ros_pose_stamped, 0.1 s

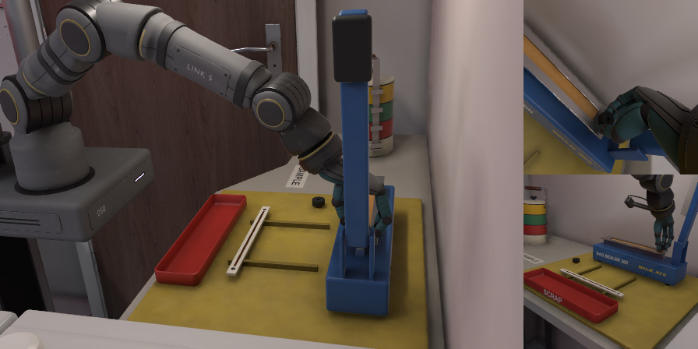R 656 -136 113, -2 -1 -100, 100 2 -2, 17, tips 13 25 103, 17 57 105, 3 53 104. Base. Camera 716 -824 491, -26 89 -39, 97 25 -7
pose: {position: {x: 0.6557, y: -0.1360, z: 0.1128}, orientation: {x: -0.701, y: -0.713, z: 0.011, w: 0.005}}
gripper: {position: 0.0172}
thumb: {thumb_x: 0.0130, thumb_y: 0.0253, thumb_z: 0.1035}
index: {index_x: 0.0168, index_y: 0.0570, index_z: 0.1049}
middle: {middle_x: 0.0029, middle_y: 0.0532, middle_z: 0.1038}
base: {forward: 0.0000, left: 0.0000, turn_left: 0.000}

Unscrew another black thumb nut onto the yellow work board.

pose: {position: {x: 0.6573, y: -0.1352, z: 0.1141}, orientation: {x: -0.514, y: -0.858, z: 0.001, w: 0.002}}
gripper: {position: 0.0042}
thumb: {thumb_x: 0.0139, thumb_y: 0.0306, thumb_z: 0.1025}
index: {index_x: 0.0173, index_y: 0.0523, index_z: 0.1039}
middle: {middle_x: 0.0039, middle_y: 0.0532, middle_z: 0.1044}
base: {forward: -0.0001, left: 0.0002, turn_left: 0.000}
